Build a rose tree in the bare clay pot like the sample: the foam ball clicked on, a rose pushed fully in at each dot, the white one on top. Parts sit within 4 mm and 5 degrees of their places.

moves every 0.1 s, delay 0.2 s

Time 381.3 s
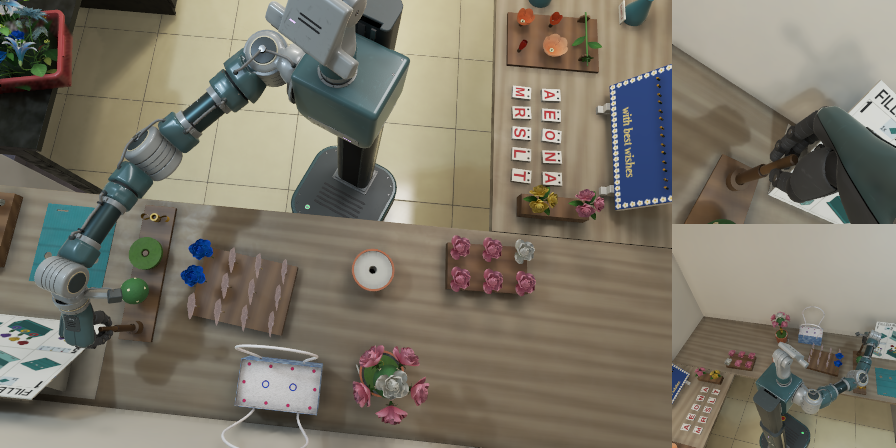C577 R357764247500600500483500401004t515535624i524555625m506553624r490540564l479539558e392731346

Rr500500497l500500498
Rm500498499r500500497l500500498
hold
Rr500501497l500501498
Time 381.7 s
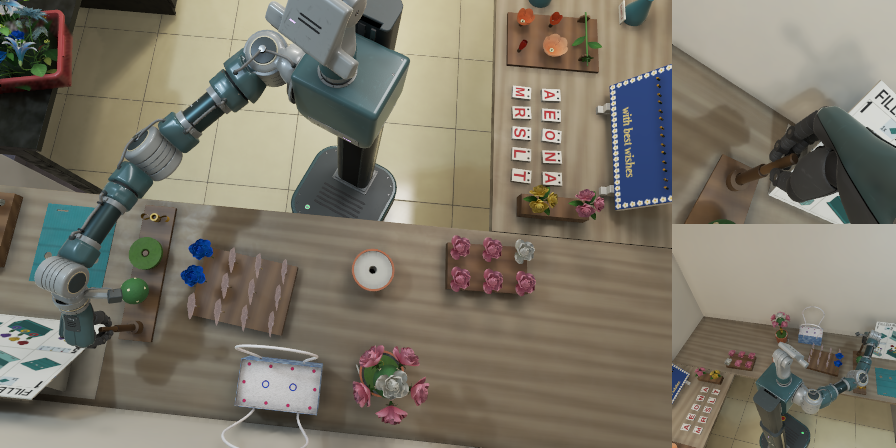C577 R358764247500600500483500401003t515535624i524554626m506553624r490540560l479540554e392731346

R501493501
R501483501
R502470501i498494498r499501499l500501499
R503460501
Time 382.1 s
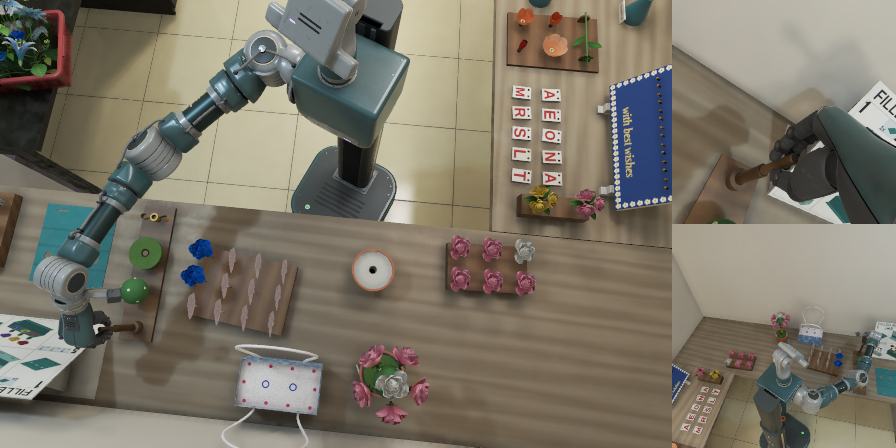C577 R357761247500600501483501401003t515535624i524554626m506553624r490541558l479540553e392730345

R508453502500497501500
R517450504500493500500m500499500r500501499l500500499
R529453507500490500500
R540459509500490500500
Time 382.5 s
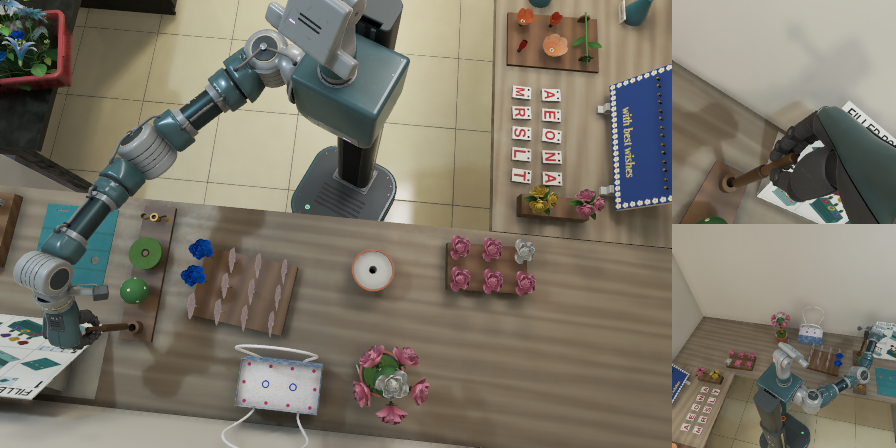C577 R361742248500600500489500401003t515535624i524555626m506553625r490542557l478541552e391722344

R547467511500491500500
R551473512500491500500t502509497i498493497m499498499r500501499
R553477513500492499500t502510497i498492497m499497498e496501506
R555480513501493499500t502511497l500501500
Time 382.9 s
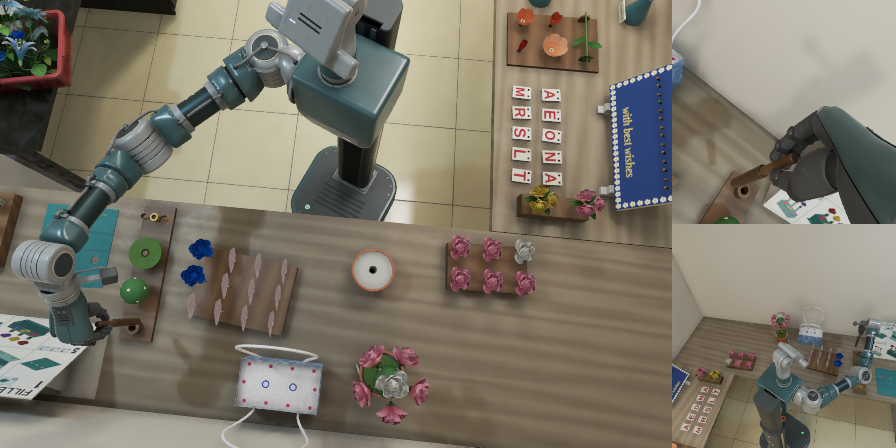C577 R380729253499600500502500400003t515536624i524555626m506553625r490543556l478541551e389721346

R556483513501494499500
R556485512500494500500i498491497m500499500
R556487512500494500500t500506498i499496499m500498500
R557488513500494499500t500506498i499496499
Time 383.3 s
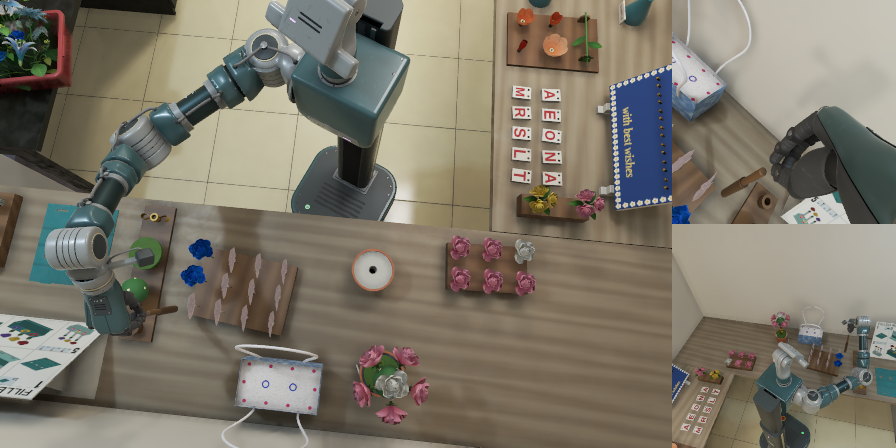C577 R399723257499600500510500400000t516542623i523550624m506551623r490543556l478542551e389722347

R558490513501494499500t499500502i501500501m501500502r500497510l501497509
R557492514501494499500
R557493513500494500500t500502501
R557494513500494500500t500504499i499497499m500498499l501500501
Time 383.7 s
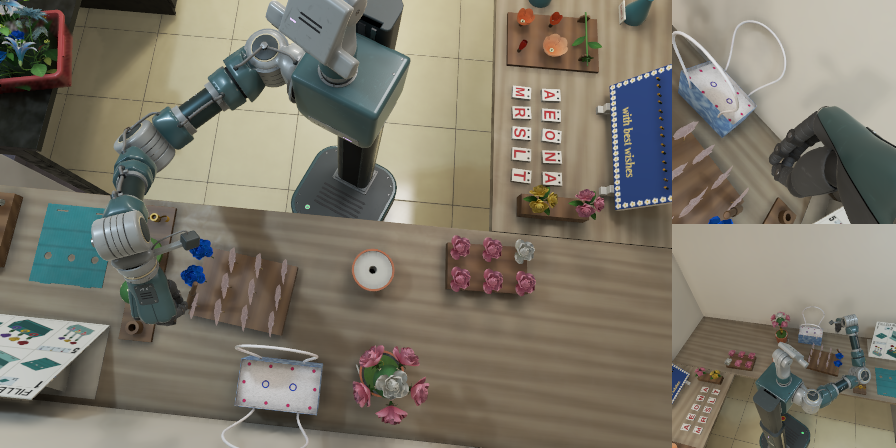C577 R421719262500600500518500402000t515541625i524551626m506551625r490540564l478539558e391723344

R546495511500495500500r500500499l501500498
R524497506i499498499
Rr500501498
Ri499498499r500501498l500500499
